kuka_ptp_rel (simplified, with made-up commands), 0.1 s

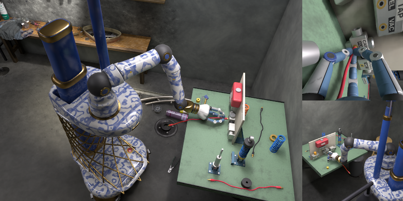R joints -71 79 -21 97 36 -59 64, 531 428 699, 87 42 -26, 48 -61 63, 3, tips 0 -8 148, 8 4 145, -9 6 148. Torso joints 475. Base. Camera 743 -520 1923, -38 51 -77, 80 60 0

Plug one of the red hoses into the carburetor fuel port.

SET_thumb({thumb_x 0.0, thumb_y 1.0, thumb_z -1.0})
SET_index({index_x -1.0, index_y 0.0, index_z -1.0})
SET_middle({middle_x 1.0, middle_y -1.0, middle_z -1.0})
